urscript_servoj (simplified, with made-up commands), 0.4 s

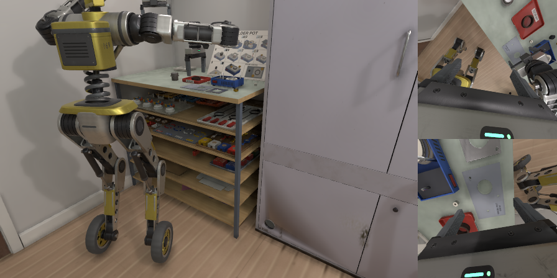R joints 59 77 -57 124 -95 96 -19, 347 -321 932, 0 0 -100, -90 44 0, 110. L joints 125 -13 -83 68 -58 100 -83, 320 -142 1166, 0 0 -100, 20 -98 0, 110. Torso joints 395. Base. Camera -974 -631 1156, 90 17 -41, 18 -98 -3
right: servoj([1.0290, 1.3354, -0.9989, 2.1556, -1.6521, 1.6727, -0.3388])
right: rq_move(0)
left: servoj([2.1739, -0.2191, -1.4530, 1.1944, -1.0072, 1.7505, -1.4405])
left: rq_move(0)
set_torso([0.395])
set_base([0.000, 0.000, 0.0000])

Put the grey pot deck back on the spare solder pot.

right: servoj([0.9268, 1.3298, -1.0579, 2.1393, -1.7583, 1.5476, -0.3372])
set_base([0.000, 0.000, 0.0002])
